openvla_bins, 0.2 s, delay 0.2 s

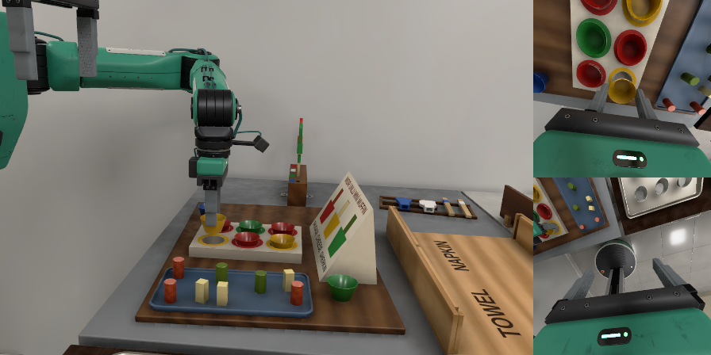R -247 -131 550, -4 97 25, -18 24 -95, 110. L -105 74 902, -4 97 24, -1 24 -97, 50. Base. Camera 386, 4 -97 -25

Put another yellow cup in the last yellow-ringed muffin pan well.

128 128 128 128 128 128 255 128 140 131 128 128 128 109 128 128 128
